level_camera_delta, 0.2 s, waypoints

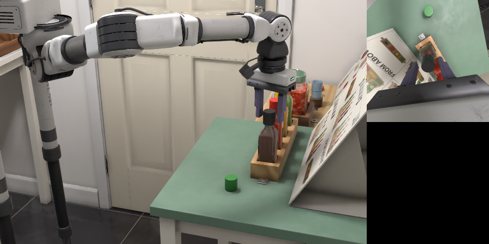R 200 546 1247, 0 100 0, -78 0 63, 50. Base. Camera 712, -1 41 91, 100 3 0

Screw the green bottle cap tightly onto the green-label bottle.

R500496500500492500500 B500500500
